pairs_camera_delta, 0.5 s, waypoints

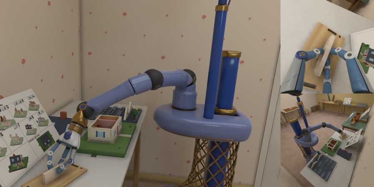R -321 283 862, -35 84 -40, -88 -15 45, 22, tips 0 -20 146, 15 8 147, -17 10 147. Base. Camera 522, 5 -97 -24

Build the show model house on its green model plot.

position x=+0 y=+2 z=+0 rotation rx=-0.1 ry=+0.0 rz=+0.1 grip=-22 thumb thumb_x=+0 thumb_y=+0 thumb_z=+0 index index_x=-9 index_y=-5 index_z=+0 middle middle_x=+8 middle_y=-5 middle_z=+0 | base forward=+0 left=+0 turn_left=+0.0
